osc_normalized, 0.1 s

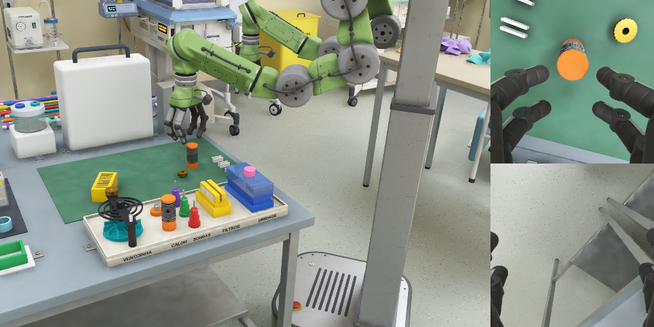R 443 -194 117, 0 0 -100, 1 100 0, 126, tips 18 -74 147, 18 74 147, -18 74 147, -18 -74 147. L 474 259 92, 0 0 -100, 36 93 0, 42, tips 18 29 147, 18 -29 147, -18 -28 146, -18 28 146. Base. Camera -113 1493 650, 28 -86 -43, -94 -33 3

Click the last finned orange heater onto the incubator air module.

[0.000, 0.000, 0.000, 0.000, 0.000, 0.000, -1.00, 0.000, 0.000, 0.000, 0.000, 0.000, 0.000, 0.000, 0.000, 0.000, 0.000, 0.000, 0.000, -0.007, 0.002, -0.042, 0.000, 0.000, 0.000, 0.35, 0.000, 0.000, 0.000, 0.000, 0.000, 0.000, 0.000, 0.000, 0.000, 0.000, 0.000, 0.000, 0.000, 0.000, 0.000]
